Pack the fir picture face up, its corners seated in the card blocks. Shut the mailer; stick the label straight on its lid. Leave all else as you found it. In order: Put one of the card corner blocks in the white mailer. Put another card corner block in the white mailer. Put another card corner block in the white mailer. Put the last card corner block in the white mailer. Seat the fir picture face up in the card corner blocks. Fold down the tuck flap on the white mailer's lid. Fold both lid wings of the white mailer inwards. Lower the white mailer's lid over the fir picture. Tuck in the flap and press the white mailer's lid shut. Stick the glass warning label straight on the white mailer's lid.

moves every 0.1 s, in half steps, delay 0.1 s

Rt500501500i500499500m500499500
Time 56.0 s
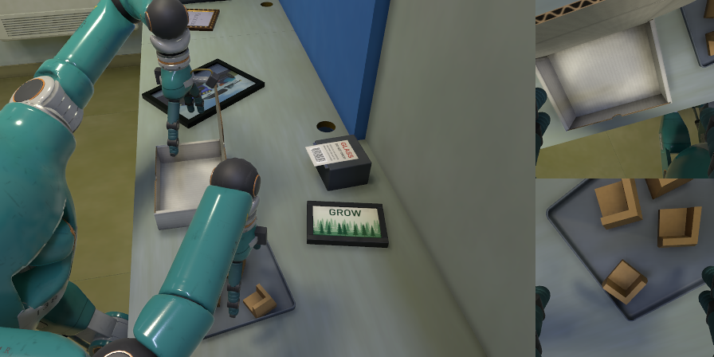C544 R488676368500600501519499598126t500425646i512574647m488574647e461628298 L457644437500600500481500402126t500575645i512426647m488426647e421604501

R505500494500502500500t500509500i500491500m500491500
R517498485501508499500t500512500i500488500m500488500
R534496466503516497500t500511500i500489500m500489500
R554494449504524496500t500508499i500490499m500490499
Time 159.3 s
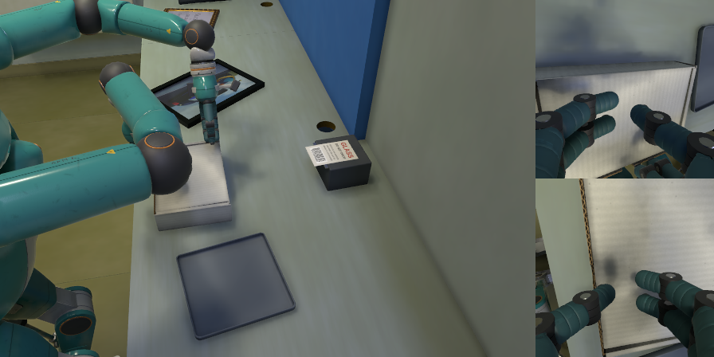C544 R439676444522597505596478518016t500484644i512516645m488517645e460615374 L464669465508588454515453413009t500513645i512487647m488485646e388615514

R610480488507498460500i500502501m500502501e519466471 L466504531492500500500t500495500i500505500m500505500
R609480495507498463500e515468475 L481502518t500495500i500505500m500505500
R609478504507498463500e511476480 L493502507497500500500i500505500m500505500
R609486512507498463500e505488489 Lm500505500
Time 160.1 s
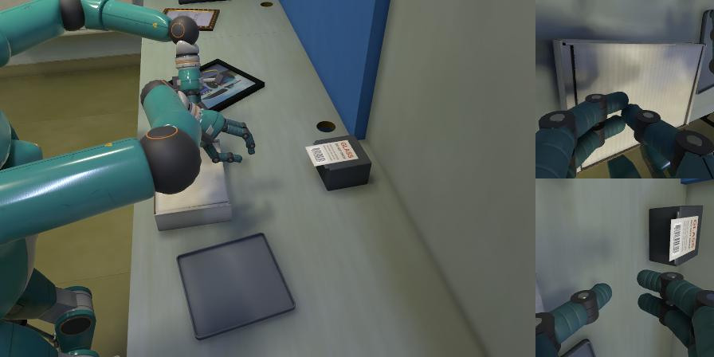C544 R488669447569570516569429515021t500480645i512519646m488519647e465608367 L456670472509585447514447417000t500505646i512495647m488493646e378615519

R597528528505498472500e485536525 Lt500491495i500508496m500506497
R580520520505498477500e485530519 Lt500498500i500502500m500500501
R556514514504498484500 Lt500499500m500499500
R530506506503500491500 Lt500499500
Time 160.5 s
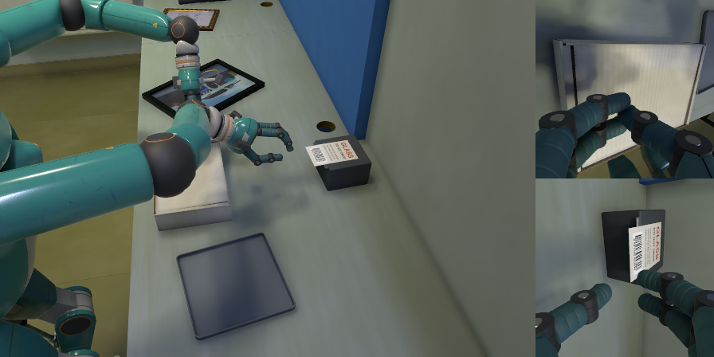C544 R510673453582554519552416513022t500480645i512519646m488519647e461614372 L456670472509585448514447417000t500503644i512496646m488495645e378615519

Li500502499
R501502501 Lm500501500
hold
hold
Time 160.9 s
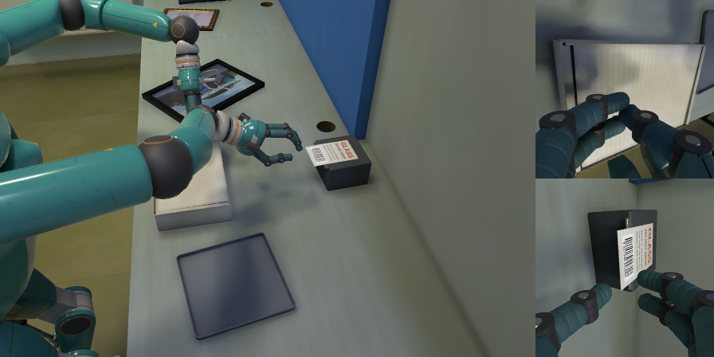C544 R514674454584550520549413512022t500480645i512519646m488519647e460616373 L456670472509585447514447417000t500504645i512496647m488494646e378615519

R500500500 Lt500499499
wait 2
R507510504 Lt500498499
R516520509
R523530513
R530534517
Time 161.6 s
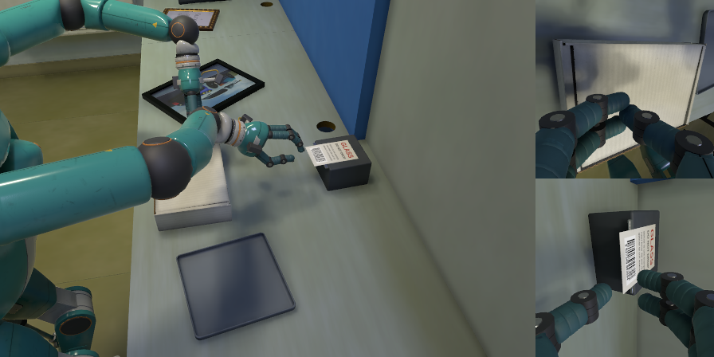C544 R515676455584550520549414511022t500480645i512519646m488519647e459618375 L456670472509585448514447417000t500504645i512496646m488494646e378615519

R534528516
R536514512
R530506506
R520502505
